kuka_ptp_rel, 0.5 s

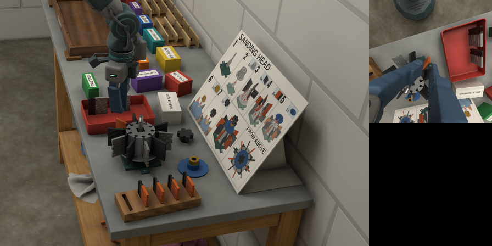R joints -3 42 97 0 40 35, 612 27 131, 1 0 -100, 54 84 0, 17. Torso joints 281. Camera 291 -1296 993, 30 78 -55, 95 -31 8

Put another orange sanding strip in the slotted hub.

PTP_REL {A1 11.82, A2 -0.08, A3 0.49, A4 0.76, A5 -0.36, A6 9.03}
